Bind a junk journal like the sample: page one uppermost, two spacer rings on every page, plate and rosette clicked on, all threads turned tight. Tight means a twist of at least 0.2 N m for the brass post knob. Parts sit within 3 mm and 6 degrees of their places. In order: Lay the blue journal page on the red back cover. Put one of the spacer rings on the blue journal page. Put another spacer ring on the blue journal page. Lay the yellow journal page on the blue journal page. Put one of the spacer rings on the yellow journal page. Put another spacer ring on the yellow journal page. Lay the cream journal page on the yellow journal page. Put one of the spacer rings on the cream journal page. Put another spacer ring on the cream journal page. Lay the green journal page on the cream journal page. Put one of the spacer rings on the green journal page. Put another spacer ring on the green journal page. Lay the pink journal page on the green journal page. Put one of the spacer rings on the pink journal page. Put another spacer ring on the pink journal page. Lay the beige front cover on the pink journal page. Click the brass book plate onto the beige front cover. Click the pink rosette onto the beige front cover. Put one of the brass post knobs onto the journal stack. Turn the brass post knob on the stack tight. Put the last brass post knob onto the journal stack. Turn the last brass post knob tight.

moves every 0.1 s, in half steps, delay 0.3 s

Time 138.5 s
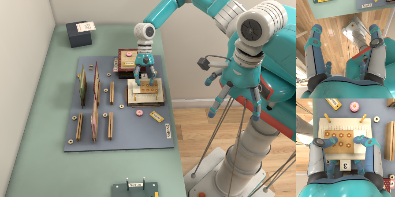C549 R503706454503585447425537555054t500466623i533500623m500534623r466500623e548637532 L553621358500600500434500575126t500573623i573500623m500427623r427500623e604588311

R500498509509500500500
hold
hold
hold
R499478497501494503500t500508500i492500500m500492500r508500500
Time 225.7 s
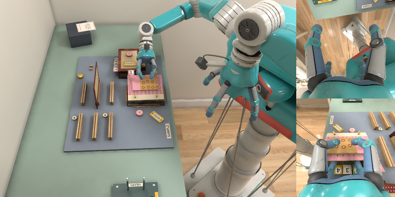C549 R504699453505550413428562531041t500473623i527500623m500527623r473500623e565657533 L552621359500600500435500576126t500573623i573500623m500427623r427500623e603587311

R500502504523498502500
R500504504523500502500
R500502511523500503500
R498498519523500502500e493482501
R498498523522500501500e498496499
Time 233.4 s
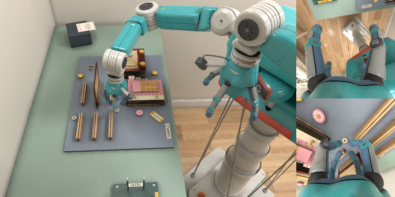C549 R474703423497600498400498506029t500479623i521500623m500521623r479500623e504648491 L552621359500600500435500576126t500573623i573500623m500427623r427500623e603587311

R502496501
R502496501500500500500
hold
R502500501
R499518502
R498540505502500501500
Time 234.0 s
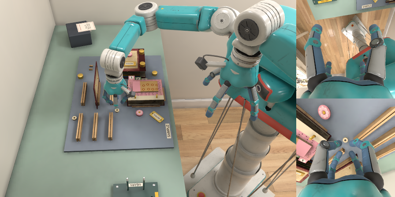C549 R474702423500600499400500494029t500479623i521500623m500521623r479500623e503647490 L552621359500600500435500576126t500573623i573500623m500427623r427500623e603587311

R498552505
R500552504
R501540503500500500500
R502526501
R502512501
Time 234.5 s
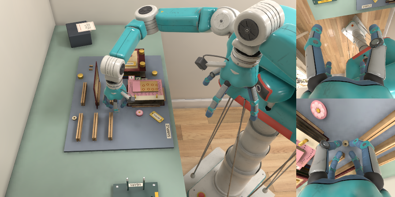C549 R474711423500600500400500494029t500479623i521500623m500521623r479500623e504651489 L552621359500600500435500576126t500573623i573500623m500427623r427500623e603587311

R502504501
Ri501500500
hold
Rt500504500i496500500m500496500r504500500
Rt500505500m500495500r505500500
Rt500505500
Rt500505500i495500500m500495500r505500500
Rt500505500i495500500m500495500r505500500
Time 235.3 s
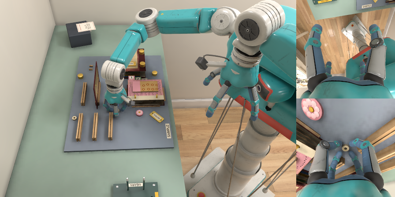C549 R474716423500600500400500494028t500479623i521500623m500521623r479500623e505654488 L552621359500600500435500576126t500573623i573500623m500427623r427500623e603587311

Rt500505500i495500500m500495500r505500500
Rt500505500i495500500m500495500r505500500
Rt500501499i498500499m500498499r502500499
hold
hold
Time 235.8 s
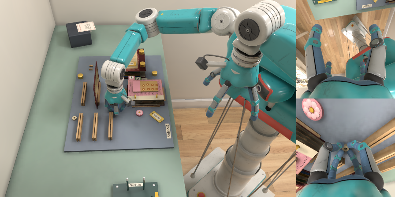C549 R474716423500600500400500494015t500486624i514500623m500515623r486500623e505654488 L552621359500600500435500576126t500573623i573500623m500427623r427500623e603587311

Ri499500499
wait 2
R501486503
R501466503
R504438502
R514424504e494458513
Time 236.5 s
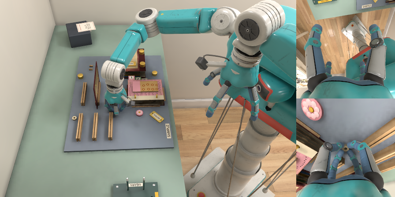C549 R474716423500600500400500494015t500486623i514500623m500514623r486500623e505654488 L552621359500600500435500576126t500573623i573500623m500427623r427500623e603587311

R541434511
R570454520
R586470527
R590476529
R593478528
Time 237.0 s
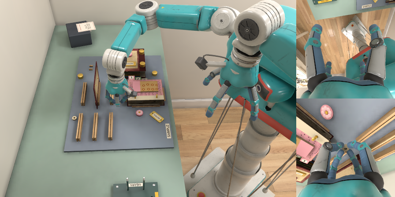C549 R478702425500600500400500494015t500486623i514500623m500514623r486500623e504646492 L552621359500600500435500576126t500573623i573500623m500427623r427500623e603587311

R593480528
R588482528
R579486524
R552502516500500500500
R526518509
